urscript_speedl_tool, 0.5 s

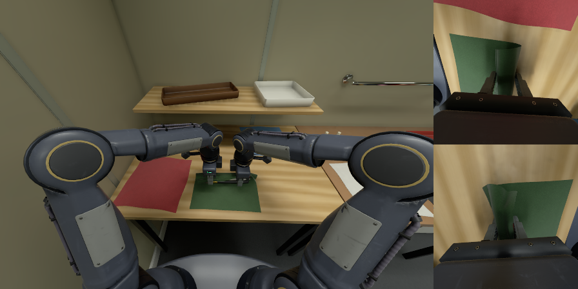R 97 533 360, 0 100 0, -2 0 -100, 30. L -26 514 363, 0 100 0, 2 0 100, 42. Base. Head 0 42. Camera 549, 0 67 74, 100 0 0

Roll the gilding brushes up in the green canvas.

speedl(in_tool([0.000, 0.000, 0.000, 0.00, 0.00, 0.00]), a=5) # right
rq_move(193) # right
speedl(in_tool([0.000, 0.005, -0.028, 0.00, 0.00, 0.00]), a=5) # left
rq_move(158) # left
set_base([0.000, 0.000, 0.000])
set_head([0.00, 0.00])
